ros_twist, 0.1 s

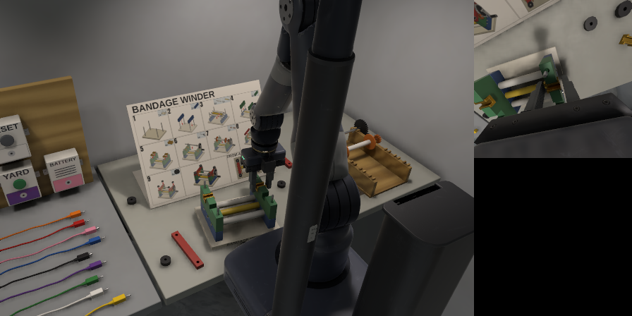R 354 -41 98, 0 0 -100, -12 -99 0, 37. Base. Camera -409 462 851, 71 -39 -59, -46 -89 4

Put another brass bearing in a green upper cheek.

twist: {linear: {x: 0.007, y: 0.003, z: 0.085}, angular: {x: 0.00, y: 0.00, z: 0.00}}
gripper: {position: 0.037}
cmd_vel: {linear: {x: 0.000, y: 0.000}, angular: {z: 0.00}}
